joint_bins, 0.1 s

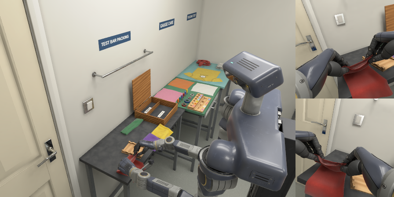R joints -56 15 70 75 61 -32 -57, 590 -102 886, 48 46 -75, 85 -3 52, 0, tips 15 37 125, 21 50 126, 4 48 125, -12 47 122, -28 49 109. L joints -53 16 50 69 57 -19 -49, 594 -2 885, 45 -49 -75, -85 3 -53, 0, tips 15 -39 125, 24 -48 125, 4 -48 126, -13 -47 122, -27 -49 110. Torso joints 680. Base. Camera 65 734 1831, 41 -78 -48, -88 -47 1

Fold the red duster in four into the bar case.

122 121 128 125 153 134 109 0 128 128 128 128 128 128 128 128 128 128 128 128 128 128 128 127 122 123 127 157 135 105 0 128 128 128 128 128 128 128 128 128 128 128 128 128 128 128 128 128 128 128
